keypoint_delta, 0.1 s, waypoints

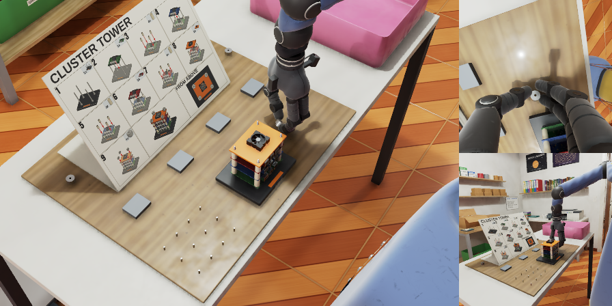R 127 1043 934, 0 100 -1, 56 0 -83, 8, tips 0 -18 176, 15 8 177, -15 17 178. Camera 1088, 0 78 62, 100 0 0

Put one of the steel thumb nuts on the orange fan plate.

R494500517510500497490500506t500503499i500499500m500496498
